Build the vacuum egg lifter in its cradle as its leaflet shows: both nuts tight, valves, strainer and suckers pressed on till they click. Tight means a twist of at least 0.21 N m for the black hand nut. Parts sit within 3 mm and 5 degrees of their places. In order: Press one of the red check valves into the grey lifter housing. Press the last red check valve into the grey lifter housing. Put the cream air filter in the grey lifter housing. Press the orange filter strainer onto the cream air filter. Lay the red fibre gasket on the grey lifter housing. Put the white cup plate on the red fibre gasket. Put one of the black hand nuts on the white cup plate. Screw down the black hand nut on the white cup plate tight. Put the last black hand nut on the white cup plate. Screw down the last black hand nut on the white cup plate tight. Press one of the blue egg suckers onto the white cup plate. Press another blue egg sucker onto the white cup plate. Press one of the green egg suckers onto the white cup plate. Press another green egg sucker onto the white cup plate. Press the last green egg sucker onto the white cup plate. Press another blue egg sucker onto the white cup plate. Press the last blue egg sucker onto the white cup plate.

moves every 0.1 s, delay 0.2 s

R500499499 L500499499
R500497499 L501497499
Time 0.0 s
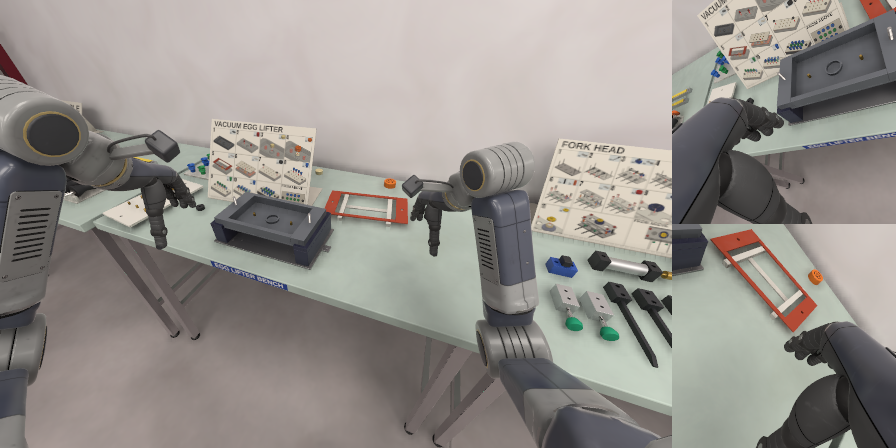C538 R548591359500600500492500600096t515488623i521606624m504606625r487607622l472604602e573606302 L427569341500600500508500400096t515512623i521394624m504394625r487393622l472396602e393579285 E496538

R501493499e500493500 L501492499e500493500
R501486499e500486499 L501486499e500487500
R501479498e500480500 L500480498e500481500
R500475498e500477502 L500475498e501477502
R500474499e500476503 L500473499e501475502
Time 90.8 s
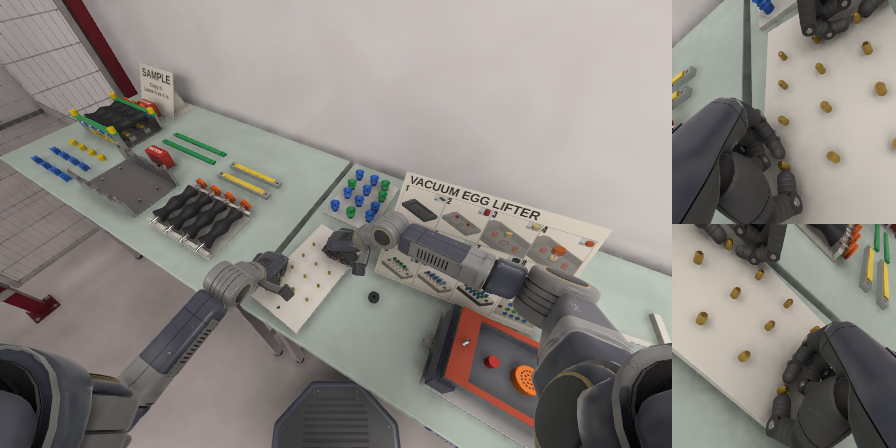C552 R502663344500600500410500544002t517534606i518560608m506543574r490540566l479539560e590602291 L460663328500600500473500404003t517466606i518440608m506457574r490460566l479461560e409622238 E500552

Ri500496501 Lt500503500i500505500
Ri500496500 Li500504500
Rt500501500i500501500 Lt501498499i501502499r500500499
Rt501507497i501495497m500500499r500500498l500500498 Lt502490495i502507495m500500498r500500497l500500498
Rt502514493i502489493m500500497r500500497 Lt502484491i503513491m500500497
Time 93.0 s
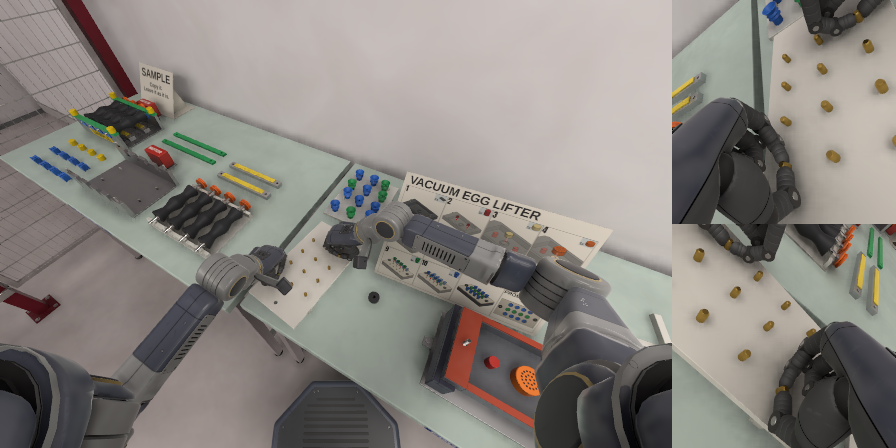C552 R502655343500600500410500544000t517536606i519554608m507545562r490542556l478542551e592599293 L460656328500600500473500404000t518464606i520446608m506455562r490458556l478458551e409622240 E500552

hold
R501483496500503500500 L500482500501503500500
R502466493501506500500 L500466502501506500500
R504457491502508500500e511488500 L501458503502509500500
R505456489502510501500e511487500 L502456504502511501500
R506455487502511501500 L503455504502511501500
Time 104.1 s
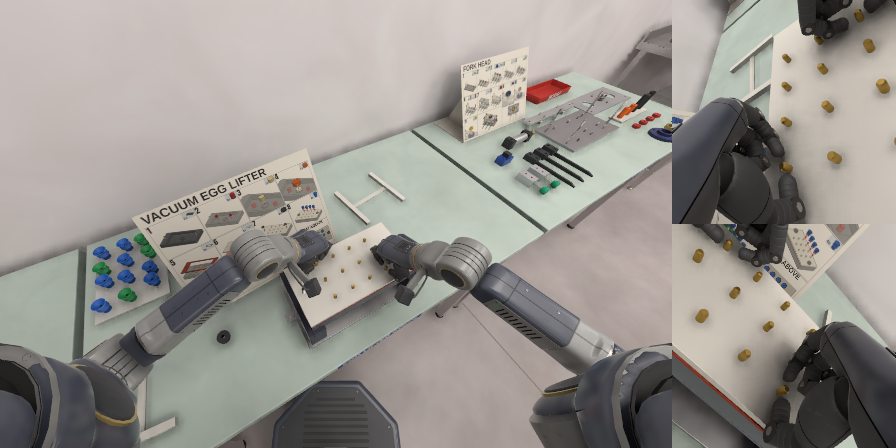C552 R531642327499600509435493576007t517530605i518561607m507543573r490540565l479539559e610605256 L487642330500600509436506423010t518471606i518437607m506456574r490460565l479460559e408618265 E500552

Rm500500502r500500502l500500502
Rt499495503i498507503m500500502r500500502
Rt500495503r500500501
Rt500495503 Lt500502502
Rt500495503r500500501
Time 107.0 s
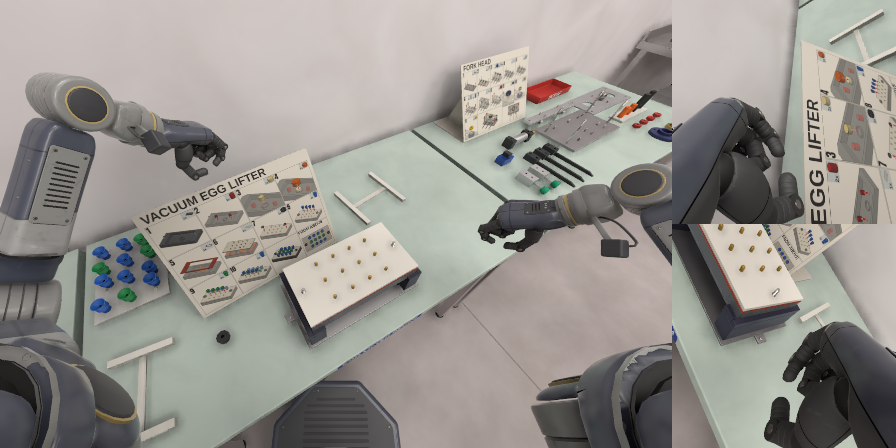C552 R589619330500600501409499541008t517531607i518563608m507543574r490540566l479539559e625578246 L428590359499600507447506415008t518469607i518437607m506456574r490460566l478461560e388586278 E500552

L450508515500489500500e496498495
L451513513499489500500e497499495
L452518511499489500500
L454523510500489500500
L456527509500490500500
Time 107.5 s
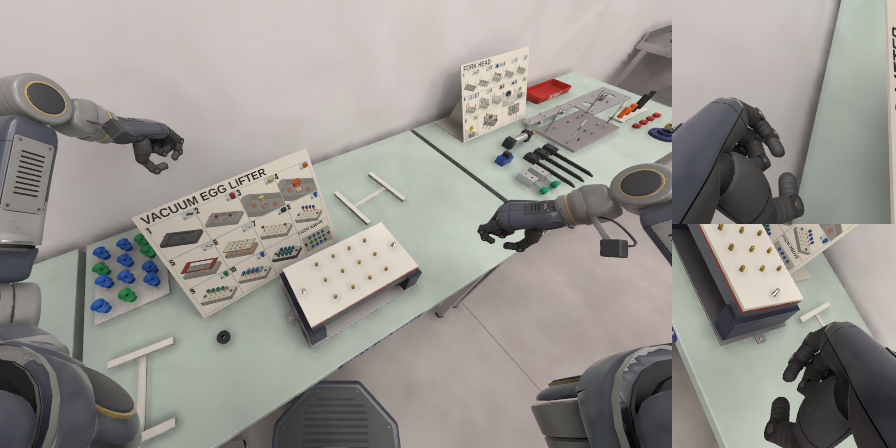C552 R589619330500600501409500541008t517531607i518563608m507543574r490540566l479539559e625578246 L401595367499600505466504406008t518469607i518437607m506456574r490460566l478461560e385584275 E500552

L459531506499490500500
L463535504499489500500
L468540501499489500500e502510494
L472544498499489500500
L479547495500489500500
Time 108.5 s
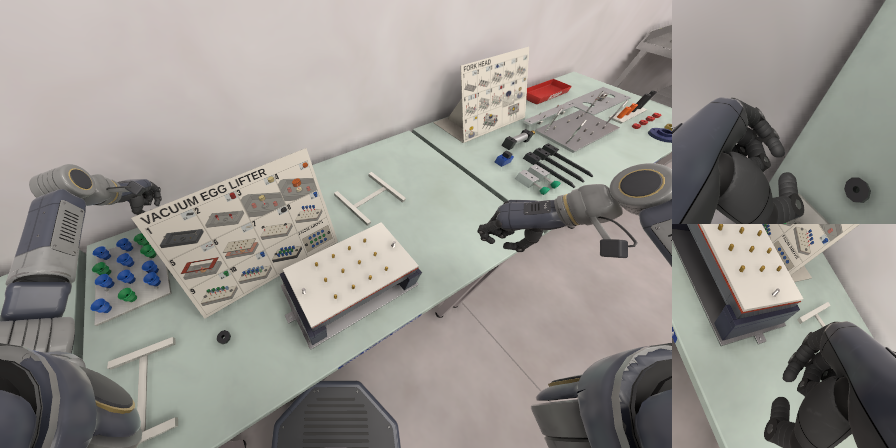C552 R589619330500600501409500541008t517531607i518563608m507543574r490540566l479539559e625578246 L371639367500600500506500400008t518469607i518437607m506456574r490460566l478461560e390598268 E500552

L510519491
hold
L500500499
hold
hold
hold
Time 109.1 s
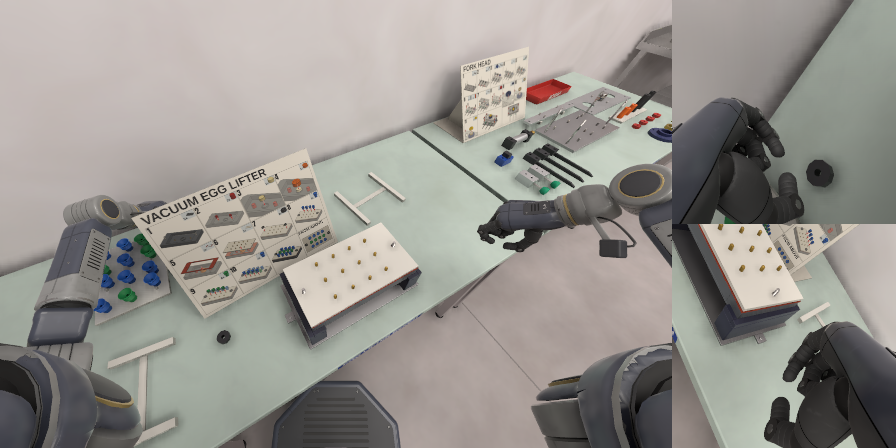C552 R589619330500600501409500541008t517531607i518563608m507543574r490540566l479539559e625578246 L375651363500600500509500400008t518469607i518437607m506456574r490460566l478461560e394607261 E500552

R501500498
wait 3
Lt500501501i500499503m500500501
Lt501507508i499491511m499500509
Lt501520516i499476517m498486535
Lt500532516i502465513m499463547
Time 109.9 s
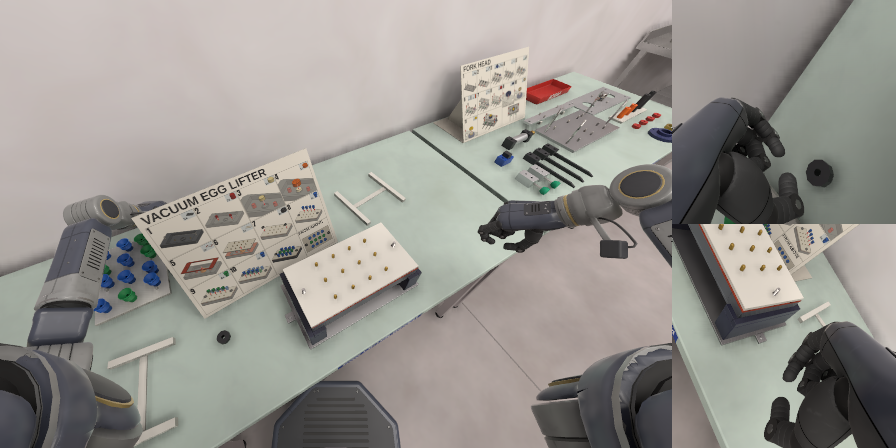C552 R590619330500600501409500541008t517531607i518563608m507543574r490540566l479539559e625578246 L375651363500600500509500400009t518470608i518435610m506456575r490460566l478461560e394607261 E500552

Lt498531508i504472505m500442537
Lt497521500i506485499m501452515
Lt498511497i505495498m501475501
Li503497499m501491499
Lt499503499
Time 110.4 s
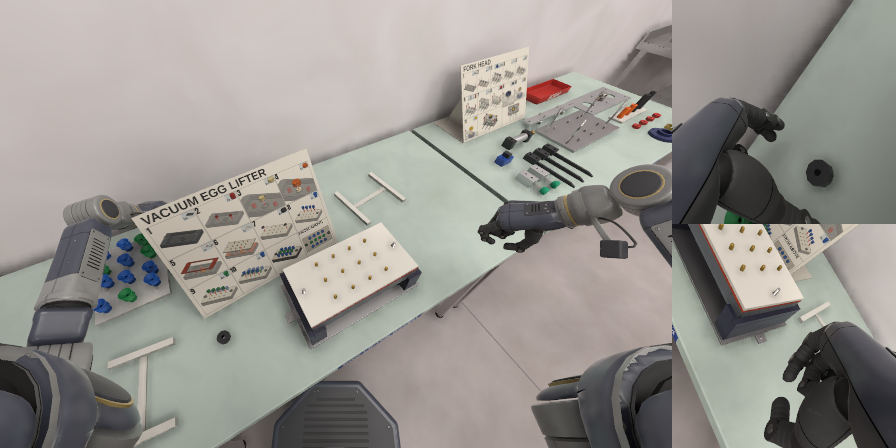C552 R590619330500600501409500541008t517531607i518563608m507543574r490540566l479539559e625578246 L375651363500600500509500400095t516508624i522396625m505399626r490460566l478461560e394607261 E500552

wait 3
L500500499t500487502i500511501m500507500
L500502499t500482502i500516501m500512500
L500504499i500514500m500512500
L500504499500501500500t500489500i500512500m500512500
L503505500500506500500t500489500i500512500m500512500
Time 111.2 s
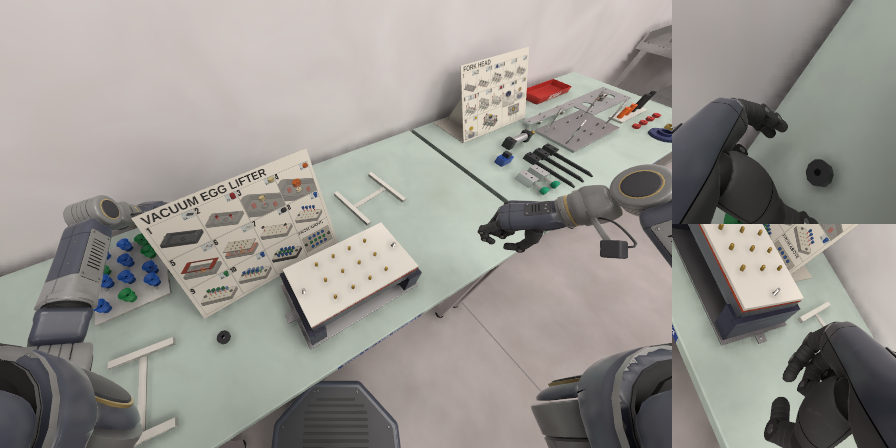C552 R590619330500600501409500541008t517531607i518563608m507543574r490540566l479539559e625578246 L375652363500600500509500400083t515502625i524405625m506401625r490460566l478461560e394607261 E500552

L505505500500512500500t500494500i500506500m500512500
L505506500500514500500t500496500i500505500m500505500
L503508500501515500500t500497500m500505500
L502509500501515500500
L501510499500514500500i500501500
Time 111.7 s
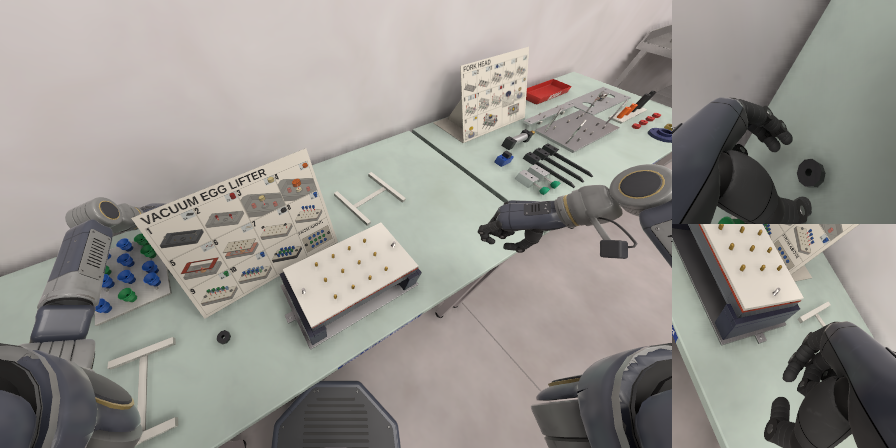C552 R590619330500600501409500541008t517531607i518563608m507543574r490540566l479539559e625578246 L377655363500600500494500400054t515488625i524420625m506419626r490460566l478461560e394607263 E500552

L501514499500509500500t500493499i500505500m500505499r500500498l501499498
L500517499500504500500t500498500i500501500m500502500r499500500l501500500
L501513498t500492499i500504500m500505499r500500499l500500499
L500505499t500495500i500507500m500506500r500500501l500500501
Lt500489500i500512500m500512500
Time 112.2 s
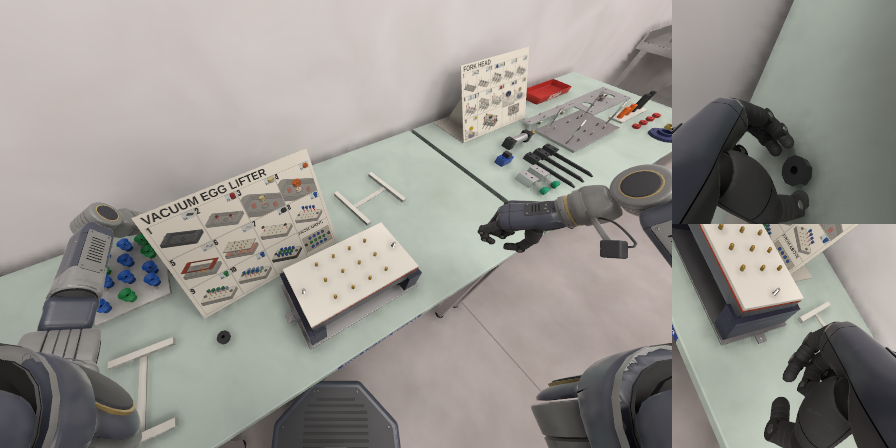C552 R590619330500600501409500541008t517531607i518563608m507543574r490540566l479539559e625578246 L378662363500600500474500403042t515482624i524424625m506424625r490460565l479461559e395606266 E500552

Lt500490500i500511500m500511500
Lt500495499i500503499m500502499
Lt501489497i499505498m500503498r500500497l500500497
L498498498t502481494i499508497m500506497l501500497
L489489497t502483495i499509498r500500497
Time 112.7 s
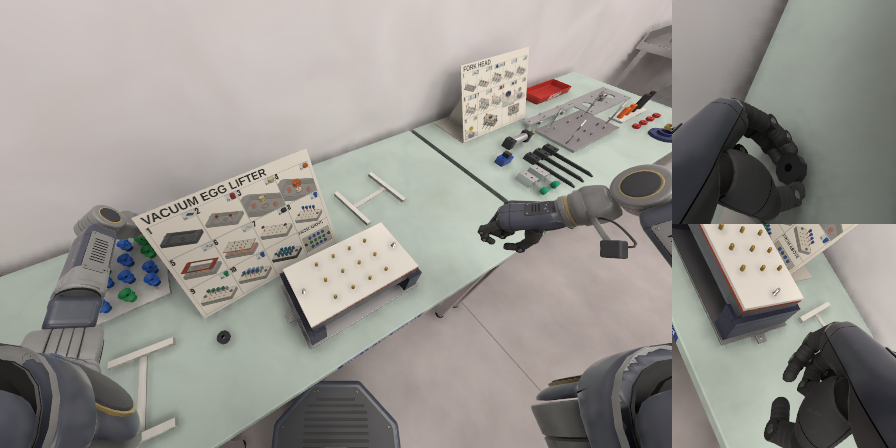C552 R590619330500600501409500541008t517531607i518563608m507543574r490540566l479539559e625578246 L378664363500600500474500403024t515473625i524434626m506435625r490460566l479461560e396606267 E500552

L478478495t502483495i499511497m500508497r500500497l501499498
L470469493500499500500t501486496i498510497m500507498l501500498e485482501
L467462493t501489497i498508498m500505499r500500497l500500498e483478502
L475453494500498500500r500500497l500500498e484479500
L488448495i499508498l500500498e486481497
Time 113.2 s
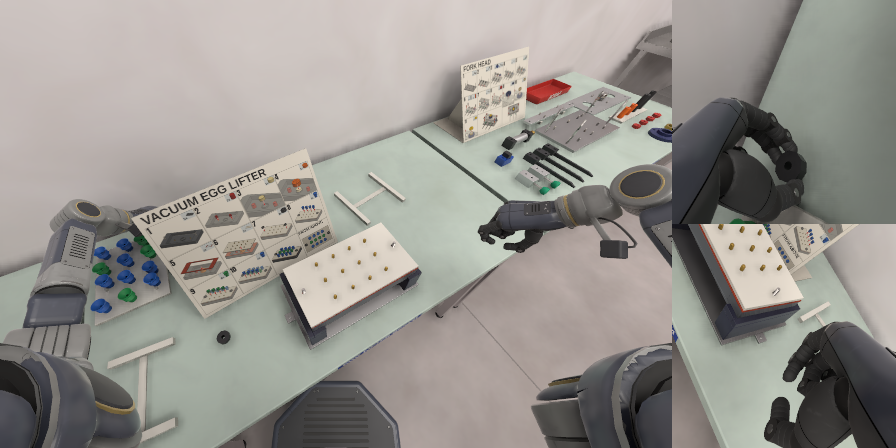C552 R590619329500600501409500541008t517531607i518563608m507543574r490540566l479539559e625578246 L369656361500600500475500403021t515471624i524434625m506435624r490460561l479460556e392602267 E500552

L505447497500498500500r500499498l500499498e489485495
L519448499e491488496
L529452500500499500500t501487497i499509498r500499498l500499498
L534456501499498500500t501485495i499510497m499506497r500499499
L538459502t502483495i498511497m499507497l500499499
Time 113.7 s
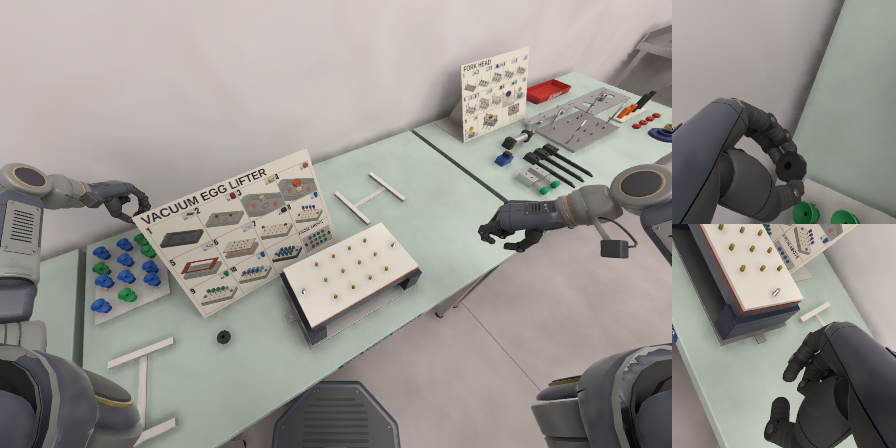C552 R590619330500600501409500541008t517531607i518563608m507543574r490540566l479539559e625578246 L366628360500600501478501402022t515471624i524434625m506435625r490459558l479460552e385593264 E500552

L542462503500498499500r499499499
L545466503r499499499e498490508
L546469502500499500500t501483495i499511497r499499499e499488511
L548471502500498500500e501488515
R500500499 L549473503e503488519
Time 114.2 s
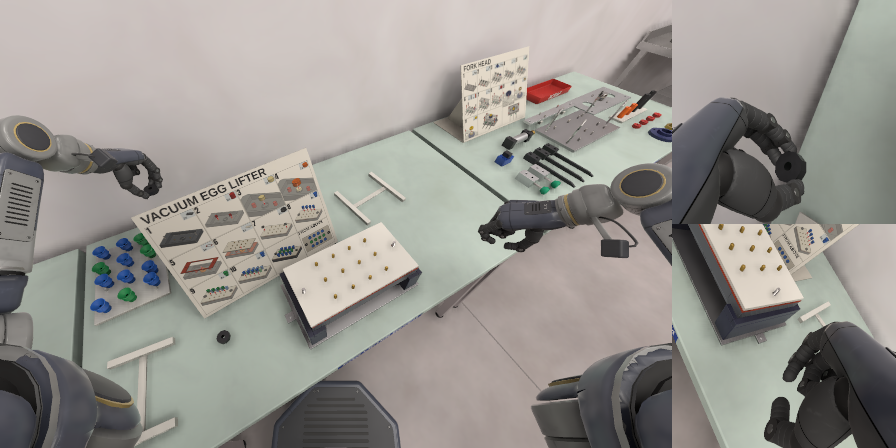C552 R590619330500600501409500541008t517531607i518563608m507543574r490540566l479539559e625578246 L387607362500600501481500402021t515471624i523434625m505436624r490458556l478458551e383588266 E500552

L550476504500498500500e505487522
L552478504e507486525
L552480503500499499500e509487526
L553483503500498499500e512487528
L554486503500498500500e516487530
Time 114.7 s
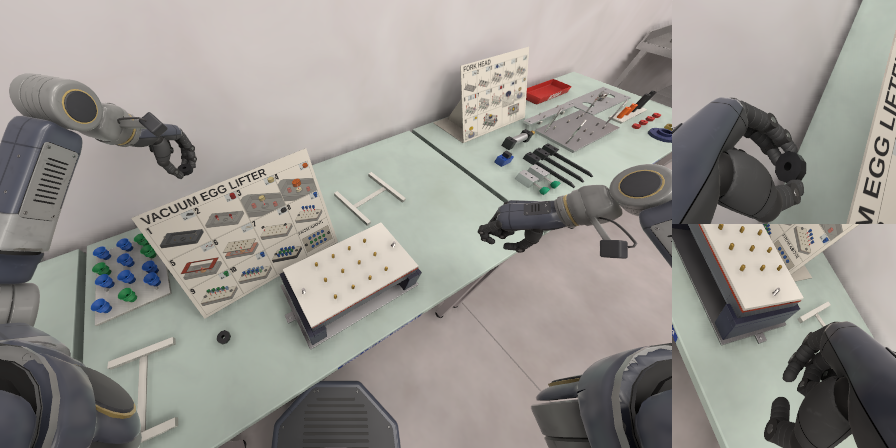C552 R590619330500600501409500541008t517531607i518563608m507543574r490540566l479539559e625578246 L417592364499600501485500401021t515471624i524434625m505436624r489457556l478458551e386580279 E500552

L554489503t501485495i499510497m501505498r500499500e519488530
L554493504500498500500t502483495i498511497m500506498e522489530
L555497503t501486496i498509498m500505499e525490530
L555503503500498500500t501489497i498508498m500503499e527493528
L554508503m500504499e528496525
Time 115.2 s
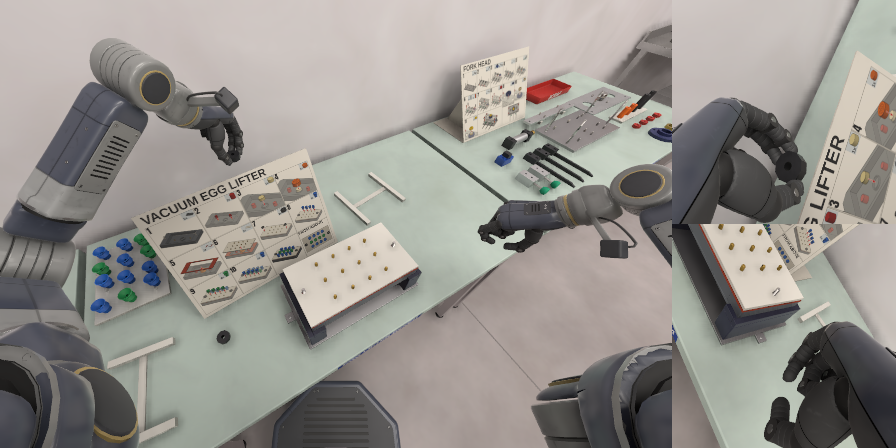C552 R590619330500600501409500541008t517531607i518563608m507543574r490540566l479539559e625578246 L444587367500600500488500401021t515471624i524434625m506436624r490457556l478458551e393575292 E500552

L552515502500499499500e530501522
L549522501501498499500e531505519
L544531501
L537537500500499500500
L528540499t501488497
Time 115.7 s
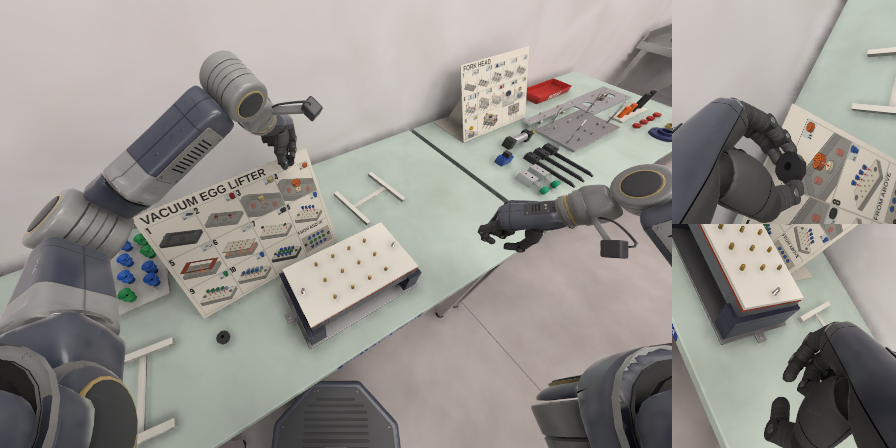C552 R590619329500600501409500541008t517531607i518563608m507543574r490540566l479539559e625578246 L473593369500600500491500400022t515471624i523434626m506435625r490457556l478458551e409574305 E500552

L519537498t501489497
L509523498
Le501501500
hold
hold
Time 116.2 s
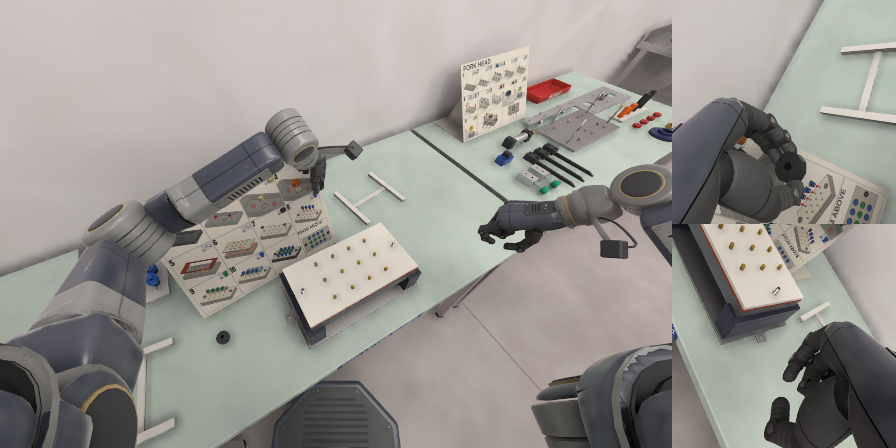C552 R589620329500600501409499541008t517531607i518563608m507543574r490540566l479539559e624578246 L487612369500600500492500400022t515471624i523434625m506435625r490457556l478458551e418583307 E500552

hold
B496495499
B488487499
B479478500
B471471500
